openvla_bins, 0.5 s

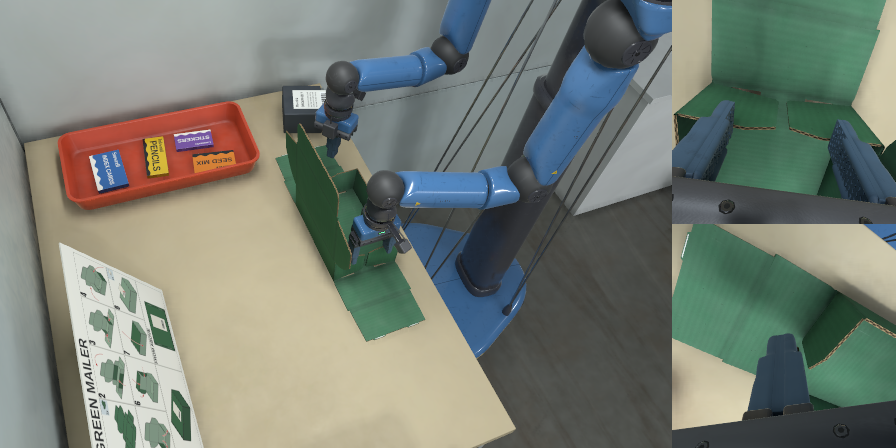R -9 -186 1518, -10 65 75, 89 39 -22, 0. L 78 63 1369, -9 59 80, -91 27 -30, 78. Base. Camera 1996, 8 -59 -80

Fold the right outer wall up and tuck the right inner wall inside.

95 93 154 131 171 184 1 128 128 128 128 128 128 214 128 128 128
